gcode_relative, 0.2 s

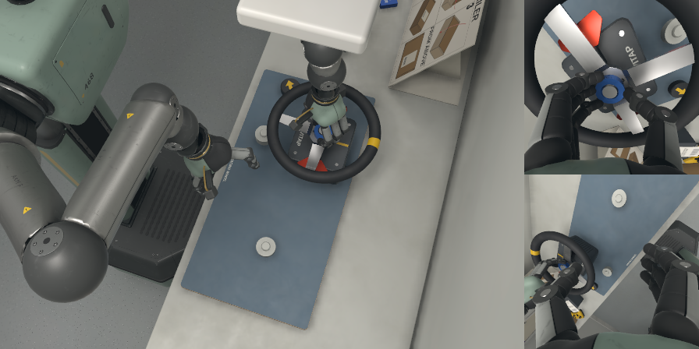R 416 -91 264, 27 11 -96, -80 -52 -29, 89, tips 0 -54 145, 23 53 147, 0 53 147, -23 53 147. L 562 120 154, 4 -4 -100, -81 58 -5, 38, tips 0 26 144, 23 -20 145, 0 -30 147, -23 -19 144. Base. Camera 657 -437 1283, -16 33 -93, 94 32 -5

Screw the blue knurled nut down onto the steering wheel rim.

T1 G91 G1 X-0.2 Y0.3 Z0.1 A0.0 B0.0 C0.0 S89.7
T2 G91 G1 X0.0 Y0.0 Z0.0 A0.6 B-0.2 C-23.3 S23.0
T2 M100 (thumb) 0.0 -1.1 -0.3
T2 M100 (index) 0.0 1.6 -0.4
T2 M100 (middle) 0.0 2.5 -0.2
T2 M100 (ring) 0.0 1.1 0.2
